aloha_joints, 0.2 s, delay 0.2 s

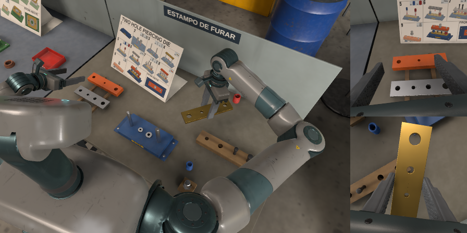R joints 72 37 -68 104 -95 100 -64, 576 -163 217, -8 10 -99, 78 63 0, 54. L joints -21 66 13 125 -136 43 27, 568 477 206, 81 -12 -57, -15 -99 0, 100. Torso joints 850. Base. Camera -22 -252 1051, 52 20 -83, 34 -94 -1
[-0.364, 1.152, 0.226, 2.184, -2.371, 0.756, 0.473, 0.78, 1.248, 0.639, -1.189, 1.822, -1.661, 1.751, -1.119, 0.42, 0.850, 0.000, 0.000, 0.000]

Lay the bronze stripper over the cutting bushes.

[-0.367, 1.152, 0.229, 2.184, -2.370, 0.755, 0.472, 0.78, 1.332, 0.506, -1.313, 1.821, -1.610, 1.747, -1.477, 0.31, 0.851, 0.000, 0.000, 0.000]
